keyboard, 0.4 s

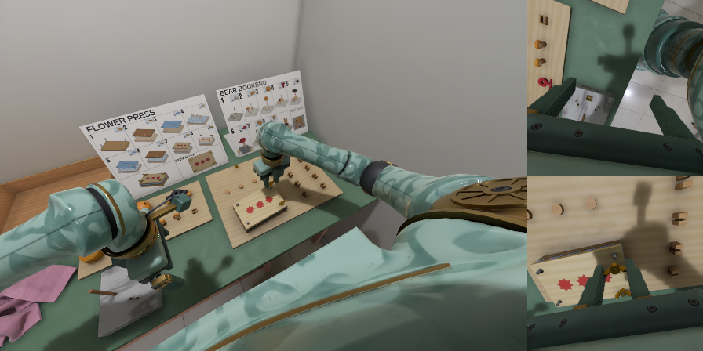R 27 517 371, 0 100 1, 85 -1 53, 31. L -203 408 94, 0 100 0, 55 0 -84, 110. Base. Camera 1441, 0 79 61, 100 0 0

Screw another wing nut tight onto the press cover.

R> a3 f21 w3 e1 x31
